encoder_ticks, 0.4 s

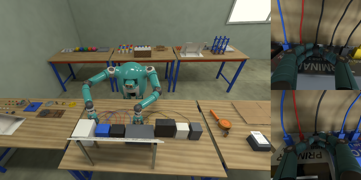R joints 82 63 -70 74 87 -74 -61, 601 -332 913, 18 2 -98, 0 100 2, 9, tips 0 -13 144, 12 15 146, -12 11 144. L joints 87 32 -62 61 77 -89 -45, 600 103 909, 6 -2 -100, -1 100 -2, 12, tips 0 14 144, 12 -14 146, -12 -15 146. Torso joints 473. Base. Camera 1350 169 1966, -78 -7 -63, -6 100 -4
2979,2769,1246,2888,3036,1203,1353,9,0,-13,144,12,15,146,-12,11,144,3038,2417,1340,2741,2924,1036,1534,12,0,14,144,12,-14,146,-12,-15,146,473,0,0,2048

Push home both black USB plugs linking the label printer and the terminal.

2977,2771,1246,2894,3034,1205,1358,0,0,16,127,12,-11,133,-12,-7,136,3038,2421,1342,2751,2923,1034,1542,0,0,-13,129,12,8,136,-12,8,135,472,0,0,2048
